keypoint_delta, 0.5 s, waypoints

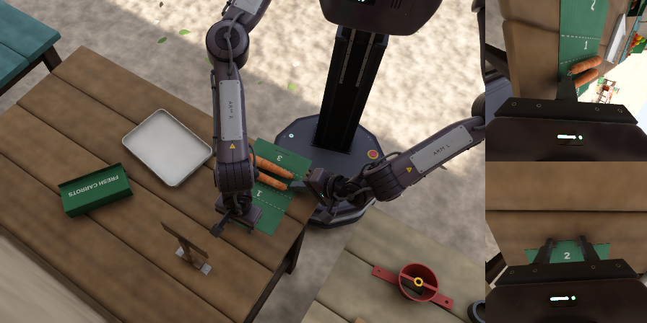R -44 1070 410, 0 100 0, -88 0 48, 53. L 112 1067 520, -68 63 37, -55 -77 32, 0. Base. Camera 1082, -3 87 49, 100 3 0

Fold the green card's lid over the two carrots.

R499504500494500504510501496 L501504501502501501502501501 B500500500
